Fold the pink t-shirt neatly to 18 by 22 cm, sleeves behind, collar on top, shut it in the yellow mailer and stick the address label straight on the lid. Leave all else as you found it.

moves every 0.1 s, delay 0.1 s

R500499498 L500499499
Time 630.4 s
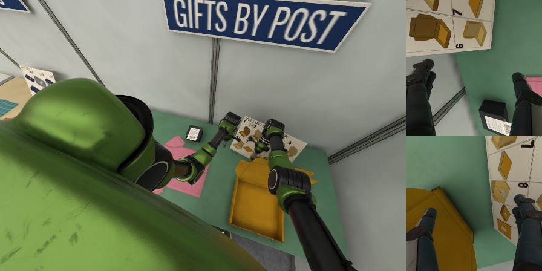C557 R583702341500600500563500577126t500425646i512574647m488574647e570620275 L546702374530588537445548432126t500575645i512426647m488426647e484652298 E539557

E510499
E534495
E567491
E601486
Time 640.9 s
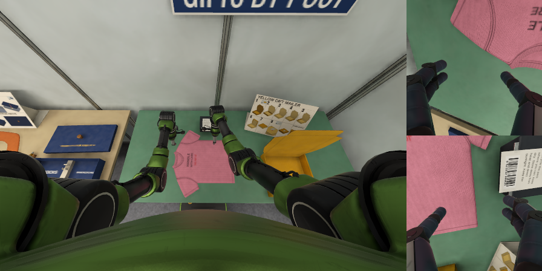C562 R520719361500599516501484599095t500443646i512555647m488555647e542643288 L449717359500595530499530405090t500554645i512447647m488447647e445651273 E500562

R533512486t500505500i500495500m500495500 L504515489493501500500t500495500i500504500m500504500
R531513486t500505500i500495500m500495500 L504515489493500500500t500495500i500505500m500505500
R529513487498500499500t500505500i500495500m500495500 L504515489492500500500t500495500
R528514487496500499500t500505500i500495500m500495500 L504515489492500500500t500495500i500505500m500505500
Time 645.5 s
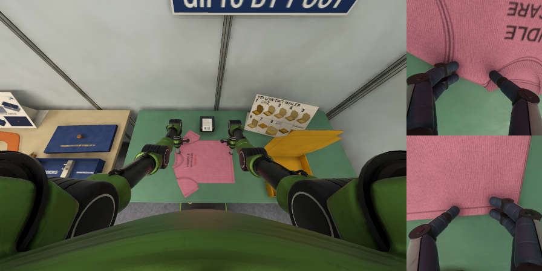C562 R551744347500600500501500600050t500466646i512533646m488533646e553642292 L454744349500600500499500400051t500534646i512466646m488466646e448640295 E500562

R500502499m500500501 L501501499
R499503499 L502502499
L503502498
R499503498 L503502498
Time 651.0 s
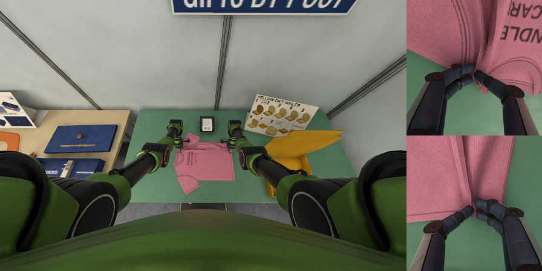C562 R550745347500600500501500600002t500490643i512509645m488509645e553641293 L455745349500600500499500400000t500509643i512491644m488491645e449639296 E500562

Rt500507497i500495498m500495498 Li500502499m500503499
Rt500509496i500493497m500493497 Lt500495498i500504499m500505498
Rt500514494i500490496m500489496 Lt500489495i500509497m500510496
Rt500514493i500489496m500489496 Li500509497
Rt500517491i500487494m500486494 Lt500485492i500513494m500513494
Rt500518490i500486494m500486494 Lt500483491i500514494m500514494
Rm500486494
hold
Lm500514493
Li500514493
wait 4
R500496498 L500496499
R500492498501500500500 L500491499
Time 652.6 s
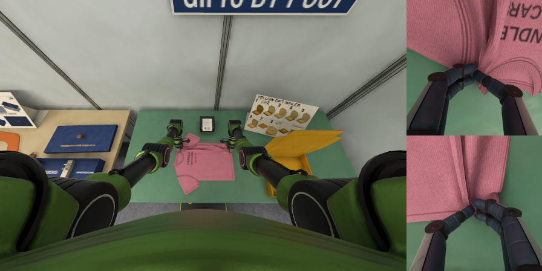C562 R550745347500600500501500600000t500492643i512507644m488507644e553641293 L455745349500600500499500400000t500506642i512495644m488495644e449639296 E500562

R500483499t500518490 L499483499501500500500
R501476499502500500500i500486493m500486493 L499476498502500500500
R501471499504500500500t500518490 L499471498504500500500
R501470498506500500500 L499471497506500500500
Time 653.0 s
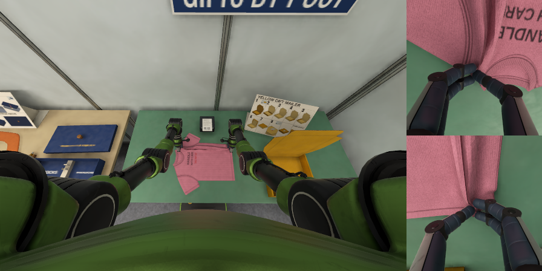C563 R550740347500600501501499600000t500493643i512507644m488507644e553644288 L455740349500600501499501400000t500506642i512495644m488495644e448642291 E500562

R500471497508500500500 L500471497508500500500
R500473497510500500500 L500473497510500500500
R500475497510500500500 L500474498511500500500
R500476498511500500500 L500476498511500500500
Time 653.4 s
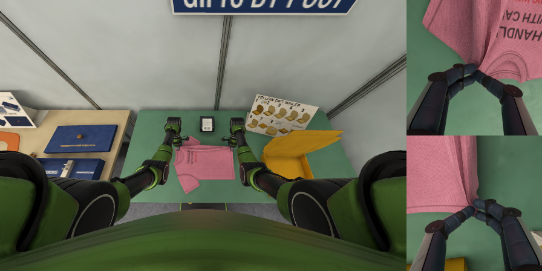C562 R551732347500600509501491600000t500493643i512507644m488507644e553649277 L455732349500600509499509400000t500506642i512495644m488495644e447648280 E500562

R500478498511500500500 L500479498511500500500
R500481498511500500500 L500481498510500500500
R500484498510500500500 L500484498510500500500
R500487498509500500500 L500487498509500500500
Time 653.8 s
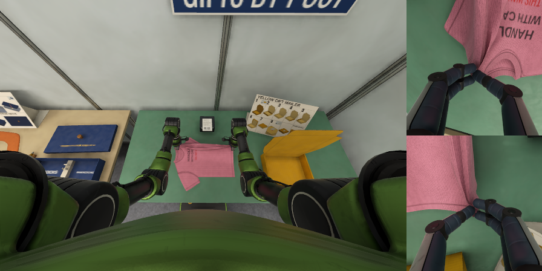C562 R551725347500598521501479598000t500493642i512507644m488507644e553652268 L455725349500598521499521402000t500506642i512495644m488495644e447652270 E500562

R500491499507500500500 L500491498508500500500
R500494499505500500500
R500497499
R500499499502500500500 L500498500502500500500
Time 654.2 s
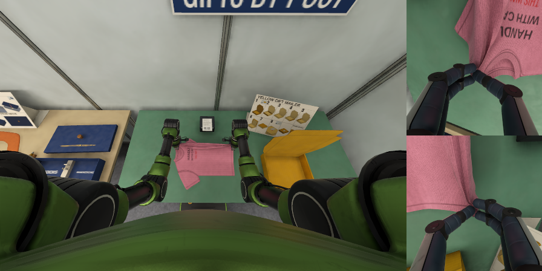C562 R551722347500596528501472596000t500493642i512507644m488507644e553654263 L455722349500596528499528404000t500506642i512495644m488495644e446653265 E500562

R500499499
hold
hold
hold
R500498499 L499498498
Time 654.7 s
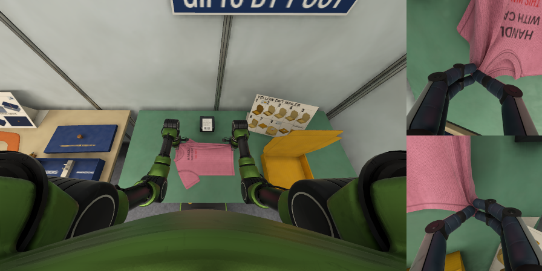C562 R551722347500596529501471596000t500493642i512507644m488507644e553654262 L455722349500596529499529404000t500506642i512495644m488495644e446654264 E500562

R500497499501500500500 L499497498501500500500
R500493499503500500500 L500494498503500500500
R500490499505500500500 L500490499505500500500
R500485499507500499500 L500485499507500500500
R500482498509500499500 L500481499509500500500
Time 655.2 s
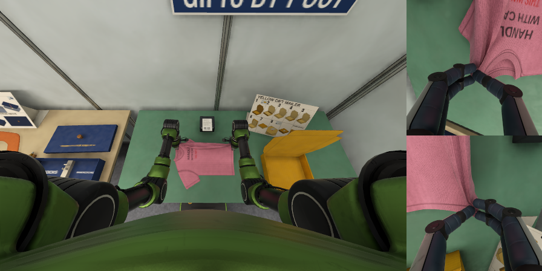C562 R551721347500595531501469595000t500493642i512507644m488507644e553654260 L455721348500595531499531405000t500506642i512495644m488495644e446654262 E500562

R500478499511500500500 L500478499510500500500
R500474499512500500500 L500474499512500500500
R500471500513500500500 L500471500513500500500
R500469500514500500500 L500469501514500500500
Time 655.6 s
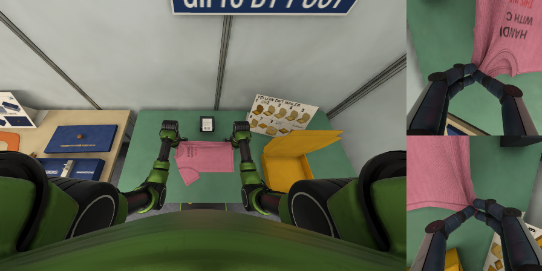C562 R551714347501591541501459591000t500493642i512507644m488507644e554655254 L455715349500591540499540409000t500506642i512495644m488495644e445655256 E500562

R500468501514500500500 L500468501514500500500t500483491
R500467501514500500500 L500467502515500500500
R500466502514500500500 L500467502514500500500
R500466502514500500500 L500466502514500500500
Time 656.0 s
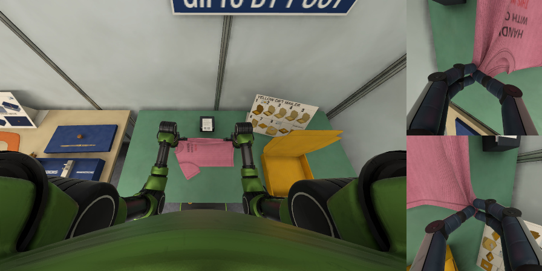C562 R551705348501584554501446584000t500493642i512507644m488507644e554656247 L455705350500584554499554416000t500505642i512495644m488495644e445656249 E500562

R500466503513500500500 L500465503512500499500t500483490
R500465504512500500500 L500465503512500499500
R500464505511500500500 L500464505511500500500
R500464506510500500500 L500464506511500500500
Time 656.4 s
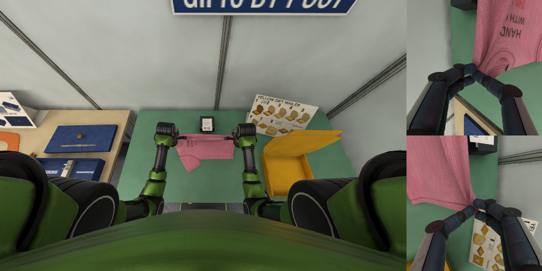C562 R551694350501576565501435576000t500493642i512507644m488507644e554656242 L455694351501576565499565424000t500505642i512495644m488495644e444656245 E500562

R500463507510500500500 L500463507510500500500
R500463508510500500500 L500463508510500500500
R500462509511500499500 L500462509510500500500
R500461510511500499500 L500462510511500500500
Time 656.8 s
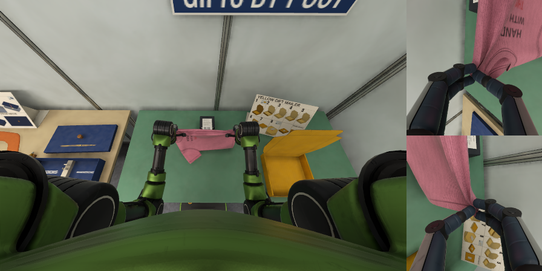C562 R551683352501569572501428569000t500493642i512507644m488507644e554656241 L455683354501569572499572431000t500505642i512495644m488495644e444656243 E500562

R500461511511500500500 L500461511511500500500
R500460512511500500500 L500461511511500500500
R500460512510500500500 L500460512510500500500
R500461512510500500500 L500461512510500500500
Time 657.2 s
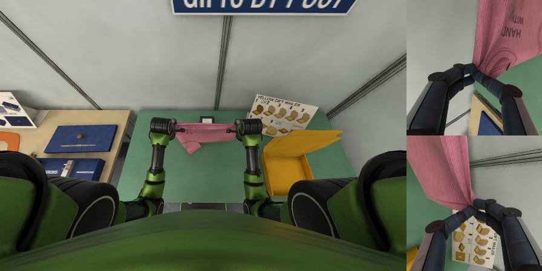C562 R551671356501560580501420560000t500493642i512507644m488507644e554656242 L455671358501560580499580440000t500505642i512495644m488495644e444656245 E500562

R500464512509500500500 L500463512509500500500
R500467511509500500500 L500467511509500500500
R501471509507500500500 L500471509507500500500
R501476507506500500500 L500476507506500500500
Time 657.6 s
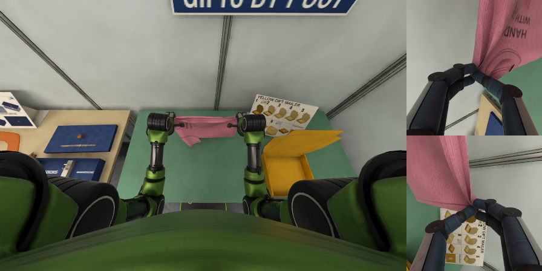C562 R551659360501552585501415552000t500494642i512507644m488507644e554656246 L455660362501552585499585448000t500505642i512495644m488495644e444656248 E500562

R500483505 L500483505504500500500
R500488503503500500500 L500488503503500500500
hold
R500496500
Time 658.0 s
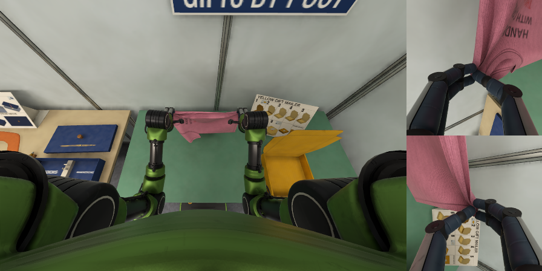C562 R551653362501548588501412548000t500494642i512507644m488507644e554656248 L455653364501548588499588452000t500505642i512495644m488495644e445656250 E500562

hold
hold
hold
hold
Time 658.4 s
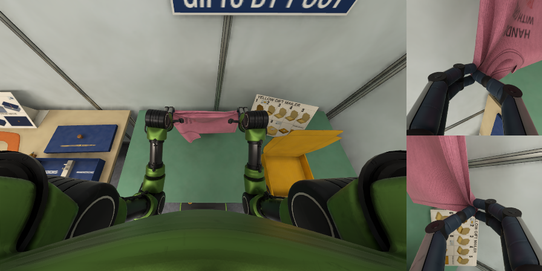C562 R551652363501547588501412547000t500494642i512507644m488507644e554656248 L455653364501547588499588453000t500505642i512495644m488495644e445656250 E500562

hold
hold
hold
hold
hold
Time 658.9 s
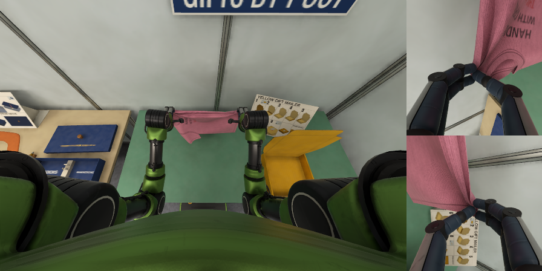C562 R551652363501547588501412547000t500494642i512507644m488507644e554656248 L455653364501547588499588453000t500505642i512495644m488495644e445656250 E500562

hold
hold
hold
hold
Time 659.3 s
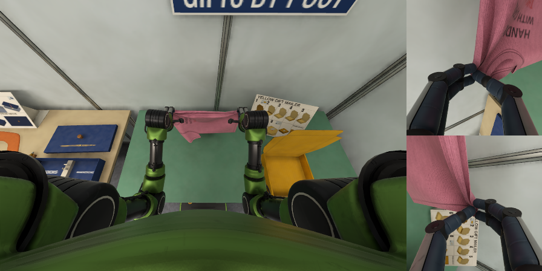C562 R551652363501547588501412547000t500494642i512507644m488507644e554656248 L455653364501547588499588453000t500505642i512495644m488495644e445656250 E500562

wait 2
R500501499 L500501499
R500502499 L500502499
R500506498499500500500 L500506499499500500500
R500509498498500500500 L499509498
R500513497 L499513497498500500500
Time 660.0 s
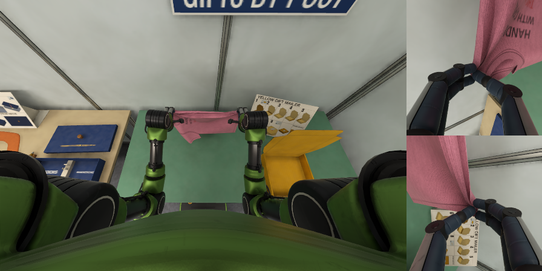C562 R551654363501548588501412548000t500494642i512507644m488507644e554656248 L455654364501548588499588452000t500505642i512495644m488495644e445656250 E500562

R500516496497500500500 L499516495497500500500
R500519493496500500500 L500519493496500500500
R500520491495500500500 L500521491495500500500
R500520486495500500500 L500520486495500500500
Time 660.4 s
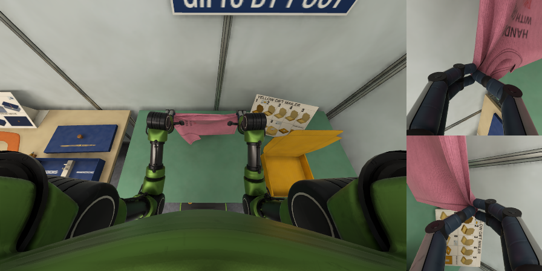C562 R551659362501551586501414551000t500494642i512507644m488507644e554656247 L455659363501550586499586450000t500505642i512495644m488495644e444656249 E500562

R500519480495500500500 L500518480495500500500
R500517470495500500500 L500517470495500500500
R499516460495500500500 L500516460495500500500
R499516455495500500500 L499516455495500500500
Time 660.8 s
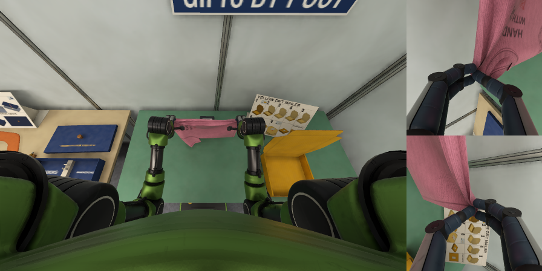C562 R551665355501555583501417555000t500494642i512507644m488507644e554656241 L455665357501555583499583445000t500505642i512495644m488495644e444656244 E500562

R499517453495500500500 L499517454495500500500
R500519456495500500500 L499519457495500500500
R500522460494500500500 L500522460494500500500
R500525463494500500500 L500525462494500500500
